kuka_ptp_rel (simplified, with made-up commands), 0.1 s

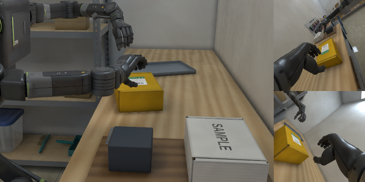R joints 54 60 -55 85 -17 46 73, 550 -213 988, 47 66 -59, 6 64 77, 47, tips 15 16 124, 21 77 125, 4 77 125, -12 78 122, -27 80 109. L joints 90 68 -86 104 -48 45 127, 467 192 1009, 14 -37 -92, -30 87 -39, 47, tips 15 -16 124, 21 -78 125, 4 -78 125, -12 -78 122, -28 -80 110. Torso joints 270. Base. Camera 590 -1313 1302, -3 95 -32, 100 3 1

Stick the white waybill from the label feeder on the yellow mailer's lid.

R: GRIP(46.3)
L: PTP_REL {A1 0.04, A2 0.17, A3 0.03, A4 0.03, A5 0.10, A6 0.14, A7 -0.08}
L: GRIP(47.5)
